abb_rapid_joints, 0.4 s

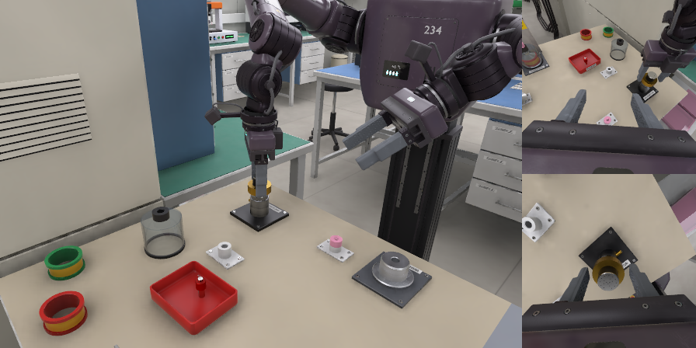R joints 120 23 -129 93 -62 26 -160, 525 -136 79, 0 0 -100, -68 -74 0, 62. L joints 60 56 -46 124 -60 -15 -83, 522 70 205, 55 -59 -59, -73 -69 0, 70. Torso joints 687. Base. Camera 1053 309 437, -69 -57 -44, -64 77 1
T_ROB_R: MoveAbsJ [119.9,22.6,-129.1,92.8,-62.0,26.1,-160.2], vmax, fine, tool0;
T_ROB_R: g_MoveTo 61.8;
T_ROB_L: MoveAbsJ [59.9,55.9,-46.2,124.1,-60.3,-15.2,-83.5], vmax, fine, tool0;
T_ROB_L: g_MoveTo 69.5;
Set_torso [687.1];
Set_base [0.0,0.0,0.0];

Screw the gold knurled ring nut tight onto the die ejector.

T_ROB_R: MoveAbsJ [119.3,22.5,-129.3,92.7,-61.6,25.6,-160.0], vmax, fine, tool0;
T_ROB_R: g_MoveTo 34.8;
